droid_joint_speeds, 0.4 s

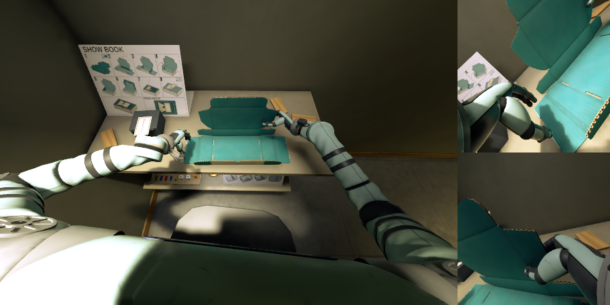R joints 26 32 -24 87 101 -43 33, 527 -91 113, -9 93 -36, 100 8 -5, 8, tips 12 31 103, 16 49 103, 3 54 105. L joints 23 63 -46 130 36 -74 90, 409 215 74, 11 -9 -99, -99 7 -11, 52, tips 13 -7 105, 17 -71 106, 3 -72 105. Torso joints 274. Base. Head 6 56. Camera 109 7 603, 47 5 -88, 10 -100 -1

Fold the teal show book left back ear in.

[0.04, 0.14, 0.10, -0.16, 0.30, -0.21, -0.05, 0.53, 0.004, -0.034, 0.002, 0.004, 0.037, 0.003, 0.000, 0.025, -0.002, 0.13, 0.06, 0.03, -0.44, 0.35, 0.86, -0.37, 0.56, 0.000, -0.032, -0.002, 0.000, 0.014, -0.002, 0.000, 0.014, -0.002, 0.000, 0.000, 0.000, 0.000, 0.00, 0.00]
